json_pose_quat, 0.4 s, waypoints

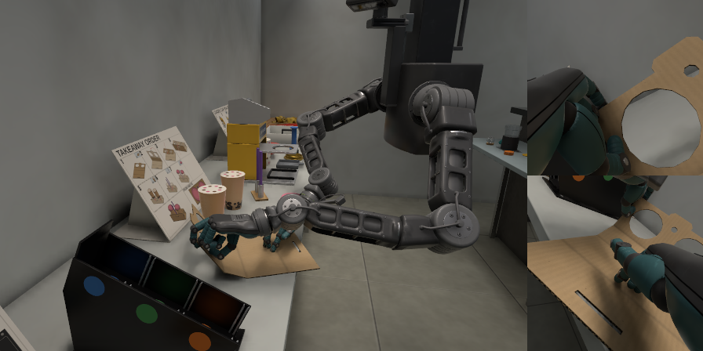R 447 283 758, 20 24 -95, 79 53 30, 0, tips 55 102 78, 21 102 126, 1 102 121, -12 103 123. L 652 457 836, 60 13 -79, -77 -17 -61, 10, tips 18 -31 104, 17 -70 109, 6 -44 64, -10 -42 57. Camera 515 1173 1246, 0 -96 -30, -100 0 0
{"right": {"position": [0.447, 0.283, 0.758], "rotation": [0.031, 0.459, 0.874, 0.154], "gripper": 0.000, "thumb": [0.055, 0.102, 0.078], "index": [0.021, 0.102, 0.126], "middle": [0.001, 0.102, 0.121], "ring": [-0.012, 0.103, 0.123]}, "left": {"position": [0.652, 0.457, 0.836], "rotation": [0.251, -0.738, 0.591, -0.205], "gripper": 0.010, "thumb": [0.018, -0.031, 0.104], "index": [0.017, -0.070, 0.109], "middle": [0.006, -0.044, 0.064], "ring": [-0.010, -0.042, 0.057]}}

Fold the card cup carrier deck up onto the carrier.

{"right": {"position": [0.445, 0.278, 0.745], "rotation": [0.020, 0.464, 0.875, 0.137], "index": [0.019, 0.101, 0.126], "middle": [0.000, 0.089, 0.122], "ring": [-0.011, 0.103, 0.121]}, "left": {"position": [0.626, 0.450, 0.857], "rotation": [0.150, -0.776, 0.601, -0.116], "gripper": 0.016, "thumb": [0.018, -0.025, 0.106], "index": [0.017, -0.069, 0.108], "middle": [0.006, -0.044, 0.072], "ring": [-0.010, -0.041, 0.062]}}
